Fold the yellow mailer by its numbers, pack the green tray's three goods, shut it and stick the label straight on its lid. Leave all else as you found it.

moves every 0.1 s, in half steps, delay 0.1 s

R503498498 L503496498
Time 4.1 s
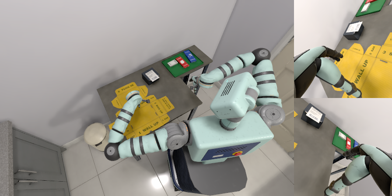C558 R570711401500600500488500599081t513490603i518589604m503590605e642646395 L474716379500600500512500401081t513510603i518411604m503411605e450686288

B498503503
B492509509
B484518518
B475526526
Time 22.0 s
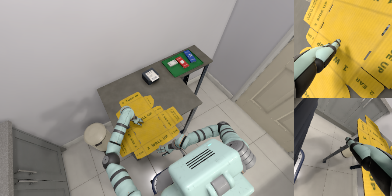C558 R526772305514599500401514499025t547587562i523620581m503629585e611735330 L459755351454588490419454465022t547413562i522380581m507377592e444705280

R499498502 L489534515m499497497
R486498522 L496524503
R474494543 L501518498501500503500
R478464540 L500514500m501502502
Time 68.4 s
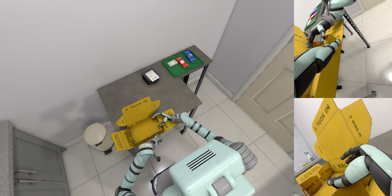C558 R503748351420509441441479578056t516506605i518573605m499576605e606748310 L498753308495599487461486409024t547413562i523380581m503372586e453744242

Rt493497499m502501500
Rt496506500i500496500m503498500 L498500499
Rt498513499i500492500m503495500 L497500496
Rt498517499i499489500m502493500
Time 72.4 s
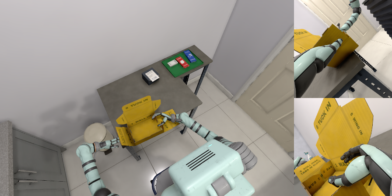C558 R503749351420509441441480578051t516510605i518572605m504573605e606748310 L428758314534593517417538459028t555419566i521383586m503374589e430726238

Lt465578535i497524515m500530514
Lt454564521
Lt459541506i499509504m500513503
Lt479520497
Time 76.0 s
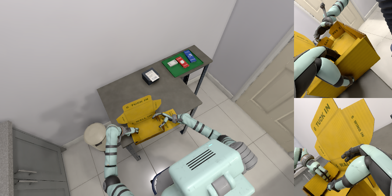C558 R504745350417508445444490582066t512499604i518578605m504578605e612746312 L461760333508600503409509459037t513483604i517433605m503433605e440729253

L497508498499500506500t500495500i500505500m500504500
L497506498497500505500t500494499i500505499m500504499
L496506495496500507500t500493499i500506499m500505499
L497506496t500493499i500506499m500505500
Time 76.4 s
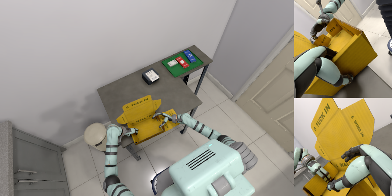C558 R504745350417508445444490582066t512499604i518578605m504578605e612746312 L460761333504600501409504459027t513478604i517438605m503438605e440729254

Lt501493499i500506499m500504500
Lt501493499m500504500
L501498498t500496500
Lt500499500i500501500
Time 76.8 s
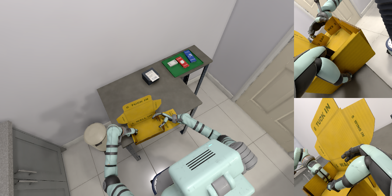C558 R504745350417508445444490582066t512499604i518578605m504578605e612746312 L460762332502600501409503459018t513473603i517443604m503442604e440729254

Lt500501500m500501500
Lt500501500
Lt500501501i500499501
Lt500501501
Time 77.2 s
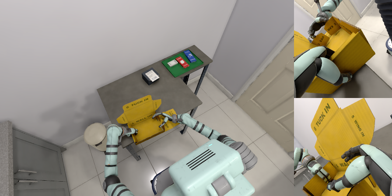C558 R504745350417508445444490582066t512499604i518578605m504578605e612746312 L460762332503600501409503459020t513475603i517443604m503443605e440729254

Lt500501500
R502498497 Lt500501500
Lt500501500
R501496498 L501498498502500501500t500498499i500502499
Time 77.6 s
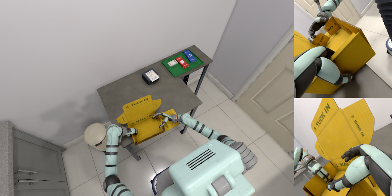C558 R504745350417508445444490582066t512499604i518578605m504578605e612746311 L460762332503600501409503459022t513476604i517441605m503443605e440729254

L497498501513496498500t501487496i500509498m500505499e510518490
L494498503522492494500t502476491i500516495m500509497
L492498502526492494500
L492498502528492495500t502481492i499513495m500509497
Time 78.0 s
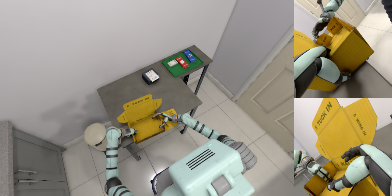C558 R504745350417508445444490582066t512499604i518578605m504578605e612746312 L459762333505599509410508457011t513470602i518447604m503446604e441732251

L494498503529492493500i499513495m500509497
L494498503526492494500t503484493i499514495
L496498503516494495500t504482492m501510496
L500498500t504480491i499515494m501511496
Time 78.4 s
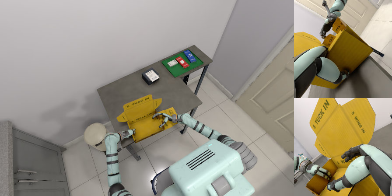C558 R504745350417508445444490582066t512499604i518578605m504578605e612746312 L457762335508595531414522454004t512466602i518450604m503448604e445738244

Lt504478489i499516493m501512495
hold
Lt505476488i500517492m500513494
Lt505475487i501518492
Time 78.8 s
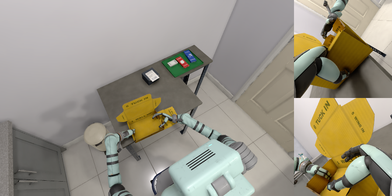C558 R504745350417508445444490582066t512499604i518578605m504578605e612746312 L457762335508594532414523454004t512466602i516451604m504449605e446739243

Lt505477488i502516493m500512494
L500502500t505482492i503513495m501509495
L501508498t504486494i502510496m501508496
L499510497t502488496i499508497m501507497
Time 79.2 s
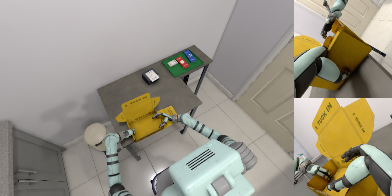C558 R504745350417508445444490582066t512499604i518578605m504578605e612746312 L457763335509594532414523454004t512466602i518451604m502449605e446739244

L500512496t502490497i499506498
L500516496t502492498m501507497
L497520496t502493498i500505499m501506497
L497520496t502492497m501504498
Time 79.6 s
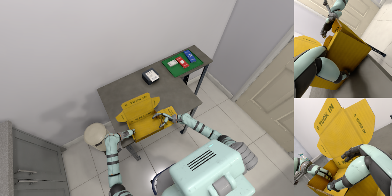C558 R505745350417508445444490582066t512499604i518578605m504578605e612746312 L457763335509594532414524454005t512467603i517450604m503449605e446739244

Li500505498
hold
Lt502493498i499504498m500504498
Lt502495499m500504499
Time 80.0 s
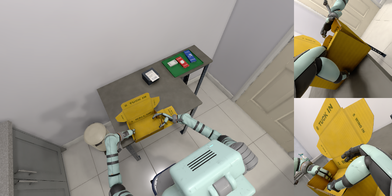C558 R505745350417508445444490582066t512499604i518578605m504578605e612746312 L457763335509594532414524454005t512467602i518450604m504448605e446739244

L499522497t501496499i500503499m500503499
L499526497t501497499
Li500502500
Lt502498500m500502499
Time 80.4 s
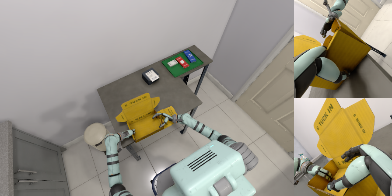C558 R505745350417508445444490582066t512499604i518578605m504578605e612746312 L457764335509594532415524454006t512467603i518450604m504448605e446739244

Li500501500
hold
hold
hold
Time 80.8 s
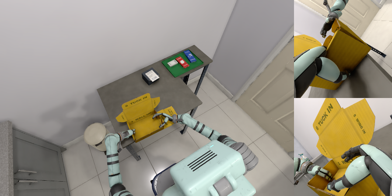C558 R505745350417508445444490582066t512499604i518578605m504578605e612746312 L457764335509595531415524454007t512468603i517450604m503448605e446739244

R506496510511504476500t500499500i500502500m500501500
R515494522519510453500t500494500i500507500m500507500 Lt501498499
R520490525521512450500t501490499i500508500m500511500
R519488524523510451500i500508499
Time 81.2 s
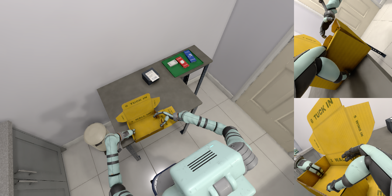C558 R507745353419532450446494584074t512496605i518583606m504582606e620736323 L457764335509595531415524454007t512468603i518450604m503448605e446739244

R516490525522512448500
R515490527523514446500
R514490528523514446500t500499500
R513496526521514450500
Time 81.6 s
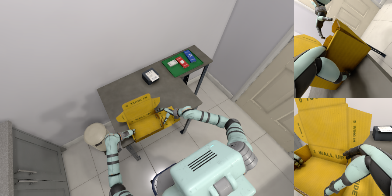C558 R512745359435568466453499588081t513490603i518588604m504589605e622727332 L457764335509595531415524454007t512469603i518450604m503449605e446739244

R506518515514508467500
R495538502505502487500
R482542492 L497524496
R468534484
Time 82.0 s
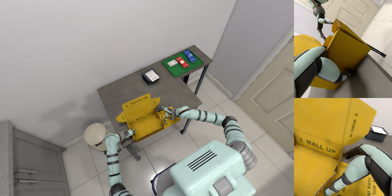C558 R513749362448582475457500590081t513489603i518589604m504589605e618725336 L457764335509595531414524454007t512469603i518450604m503449605e446739244

R457518478
R449506476
R444500473
R446498474i501501500
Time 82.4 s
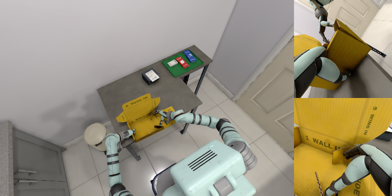C558 R504754358448582475457501590081t512489603i517589604m504589605e610730334 L457764335509595531414524454007t512469603i518450604m503449605e446739244

R464498482
hold
R497498501
Rt501499500 Lt501497500
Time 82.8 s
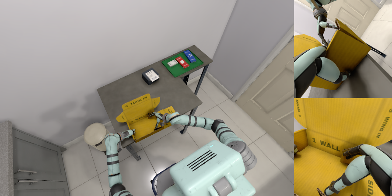C558 R498754355448582475457500590081t513490603i518588604m504589605e603733334 L457764335509594531415524454007t512469603i518450604m503449605e446739244

hold
Ri500502499
hold
hold
Ri500504499
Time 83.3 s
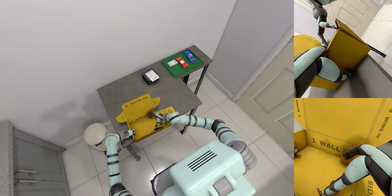C558 R498754355448582475457500590081t513490603i518587605m504589605e603733334 L457764335509594531415524454007t512469603i518450604m503448605e446739244

Rt500498500
hold
R500496500i500503499
R518482508
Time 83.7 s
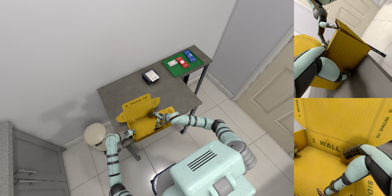C558 R498754355448582475457500590081t513490603i518590604m504589605e603733334 L457764335509595531415524454007t512469604i518450604m503448605e446739244

R538464519
R545446523
R543434522i499500500
R525454512i500498501
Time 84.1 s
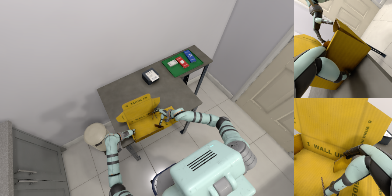C558 R506745359448582475457500591081t513489603i518591603m504589605e609728336 L457764335509595531414524454007t512469604i518450604m503448605e446739244

R507482504t500501500
hold
hold
hold
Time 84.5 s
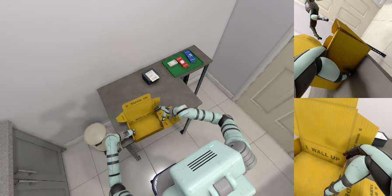C558 R509741360448582475457500590081t513490603i518590604m504589605e612725339 L457764335509595531415524454007t512469604i518450604m503448605e446739244

hold
R496500500
R493502501
hold
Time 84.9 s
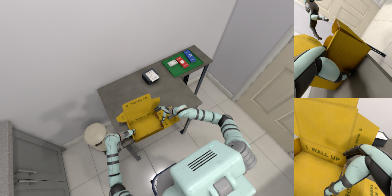C558 R508741360448582475457500590081t513490603i518589604m504589605e612725339 L457764335509595531414524454007t512469604i518450604m503448605e446739244

hold
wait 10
R526494519515476502500t499505502i500498501m500499500 L495516504503496504500
R555490537529452505500t499510501i500493501m500493500 L491506511503492504500t502489496i500507498m500505498
R567490544536444506500i500489501m500489500 L490498517502490501500t503479491i499513495m500509497
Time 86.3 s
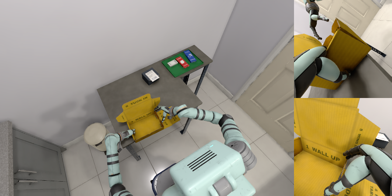C558 R510741361450583475451496587081t513490603i518589604m504589605e615723339 L457764336508595531415523453007t513469604i518450604m503448605e446739244

R566488546536444506500t500506500i500494500m500495500 L493492517504492497500t504473485i499518492m500512495
R567488544536444506500t500502500i500496500m500495500 L495490509510494487500
R566490541536444506500t500505501m500499500e527480492 L497490498516498475500t505473485i500517492m501513494
R565502539536446506500t500501500m500497500 L497494494519500470500
